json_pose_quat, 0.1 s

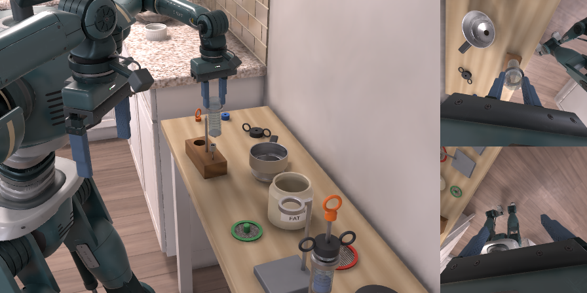R 293 -196 431, 0 0 -100, 0 -100 0, 110. L 259 401 237, 0 1 -100, -71 -70 -1, 35. Base. Camera 687 -806 847, -28 82 -51, 95 32 0
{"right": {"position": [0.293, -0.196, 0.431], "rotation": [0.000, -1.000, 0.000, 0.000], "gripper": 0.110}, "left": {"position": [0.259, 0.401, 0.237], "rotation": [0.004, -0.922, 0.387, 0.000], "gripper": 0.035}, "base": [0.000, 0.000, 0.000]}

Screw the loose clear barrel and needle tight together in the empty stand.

{"left": {"position": [0.251, 0.408, 0.229], "rotation": [0.001, -0.935, 0.355, -0.002], "gripper": 0.025}}
